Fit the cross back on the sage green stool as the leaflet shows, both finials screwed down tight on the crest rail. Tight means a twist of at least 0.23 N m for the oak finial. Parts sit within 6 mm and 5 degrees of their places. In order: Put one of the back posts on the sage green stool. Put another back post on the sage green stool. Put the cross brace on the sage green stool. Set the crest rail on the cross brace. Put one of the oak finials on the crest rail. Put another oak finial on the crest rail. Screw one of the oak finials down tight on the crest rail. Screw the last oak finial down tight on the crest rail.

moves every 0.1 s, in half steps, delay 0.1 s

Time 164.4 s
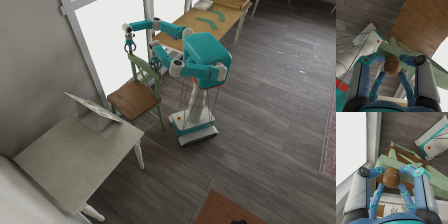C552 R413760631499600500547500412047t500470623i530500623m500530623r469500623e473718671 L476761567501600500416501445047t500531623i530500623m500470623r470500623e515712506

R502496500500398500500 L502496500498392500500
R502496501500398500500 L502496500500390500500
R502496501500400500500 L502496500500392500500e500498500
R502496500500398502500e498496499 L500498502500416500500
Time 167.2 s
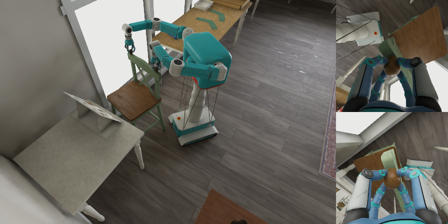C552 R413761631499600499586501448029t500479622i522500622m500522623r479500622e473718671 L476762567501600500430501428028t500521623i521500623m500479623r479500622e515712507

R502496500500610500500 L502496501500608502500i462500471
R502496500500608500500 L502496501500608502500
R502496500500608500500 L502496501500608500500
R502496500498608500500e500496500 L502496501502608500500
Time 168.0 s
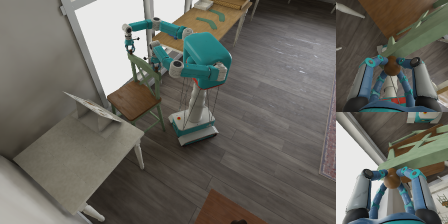C552 R413761631499600500441500419029t500479622i522500622m500522623r479500622e473718671 L476762567501600499434501575028t500521623i521500623m500479623r479500622e515714507

R502496500499610502500 L502496501502608500500
R502494500500610500500 L502496500502608500500
R502496501500608500500 L502496500500608502500
R502496501498608500500e503492503 L502496500500608502500
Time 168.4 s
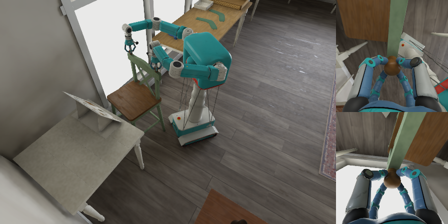C552 R412761630499600500401499489029t500479622i522500622m500522623r479500622e473717671 L476762567501600499510501599028t500521623i520500623m500479623r479500622e515715507

R502494501498608500500 L502496501502608500500
R502494501500608500500 L502496501502608500500
R500496500500610502500 L502496500500608500500
R502496500500610502500 L502496500500608500500
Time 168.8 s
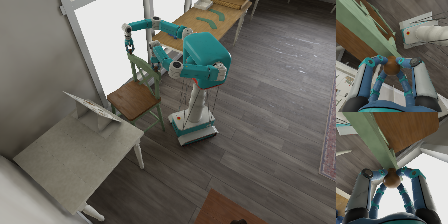C552 R412761631499600500425500566029t500479622i522500622m500522623r479500622e473716671 L476762567501600500580500560028t500521623i520500623m500479623r479500622e514716507

R502494501500608500500 L502496501500608500500
R502494501500608500500e500492498 L502496501500608500500
R502496500500608500500 L502496501500608500500
R502494501500608502500 L502496501502608500500
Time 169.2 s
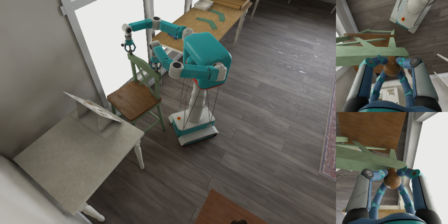C552 R412761631500600500497500600029t500479622i522500622m500522623r479500622e473716671 L476762567501600499598499482028t500521623i520500623m500479623r479500622e514716507

R502494501500608502500 L502496501502608500500
R502494500500600500500 L502496500500602500500
R502494500500562500500 L502496500500564500500
R502494501500522502500
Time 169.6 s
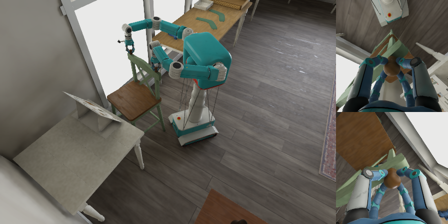C552 R412761631499600500560501580029t500479622i522500622m500522623r479500622e473716670 L475762567501600500565499424028t500521623i520500623m500479623r479500622e514717507

hold
R502494501500500500500
hold
Rt500515492i479500489m501478488r520500490 Lt500477488i469500481m500531481r530500482
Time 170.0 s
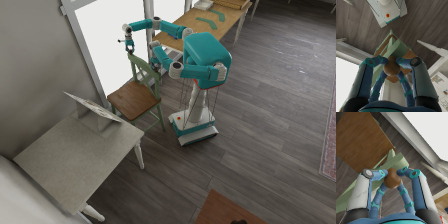C552 R412761631499600500562501579029t500479622i522500622m500522623r479500622e473716671 L475762567501600500564499423028t500521623i520500623m500479623r479500622e514717507

Rt500505498i492500497m500492497r507500497 Lt500492496i488500495m500512495r511500495
R502496501t500499500i501500500m500501500r499500500 Lt500501500i501500500m500499500r499500500
Rt500498500i502500500m500502500r498500500 Lt500502500i502500500m500498500r498500500
R502498501500494500500t500497500i503500500m500503500r497500500 L502496500500494502500t500503500i503500500m500497500r497500500
R502498501500458500500t500496500i504500500m500503500r497500500e500496500 L502496500500458500500t500503500i503500500m500497500r497500500
R502498501500418500500t500494500i506500500m500506500r494500500 L502498501500418500500t500507500i507500500m500493500r493500500
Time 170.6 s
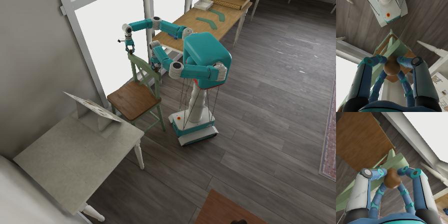C552 R413761631499600500557501583036t500476623i525500623m500525623r476500623e473716671 L475762567501600500569500428035t500524623i524500623m500476623r476500623e514717507

R502496501500402500500 L502498501498402500500r495500500e500506500
R502498501500400500500 L502496500498400500500t500504500r496500500
R500498500500398500500 L502498500500400500500
R502498500500398500500 L502498501500398500500
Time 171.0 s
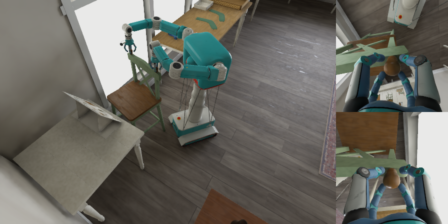C552 R412761631499600499486500599046t500470623i530500623m500530623r471500623e473716671 L476762567501600499600499493047t500530623i530500623m500470623r470500623e514717507

R502498500500398500500e502498501 L502496501500398500500
R502496501500398500500 L502496501500398500500
R502496501500398500500 L502496500500398500500
R502496500500398500500 L502496500500398500500
